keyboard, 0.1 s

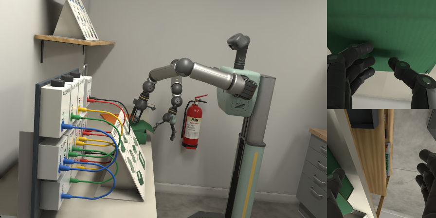R 71 566 1844, -27 93 -24, 95 29 8, 118, tips 0 -70 144, 23 66 146, 0 66 147, -23 66 147. L -121 486 1802, -27 96 2, 8 5 -100, 21, tips 0 20 145, 23 -22 148, 0 -18 146, -23 -18 147. Base. Camera 1451, 3 21 98, 99 -13 0

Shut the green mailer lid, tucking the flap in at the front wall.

R> z3 thumb 0 1 0 L> index 0 1 0
